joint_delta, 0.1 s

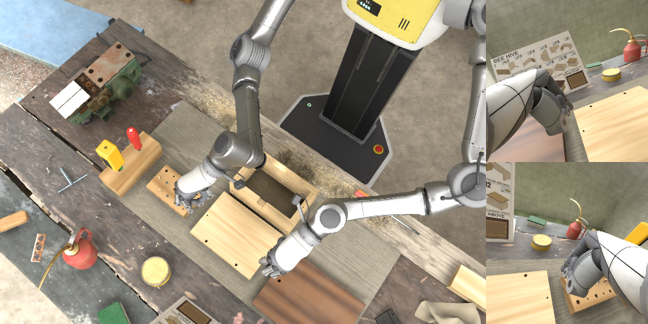R joints 39 12 -36 72 -10 -71 84, 791 -131 901, 28 12 -95, 81 -56 17, 0, tips 23 48 87, 19 52 135, 7 47 80, -11 43 72. L joints 49 38 -72 80 0 -35 100, 785 114 898, 31 -31 -90, -95 -3 -32, 0, tips 22 -48 87, 19 -51 134, 6 -47 81, -11 -43 72. Torso joints 814. Base. Camera 999 182 2055, -33 -23 -92, -61 79 2

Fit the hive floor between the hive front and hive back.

R525483461407475542601500t500500500i500500500m500500500r500500500 L493463517401484561510500t500500500i500499500m500500500r500500500 B500500500
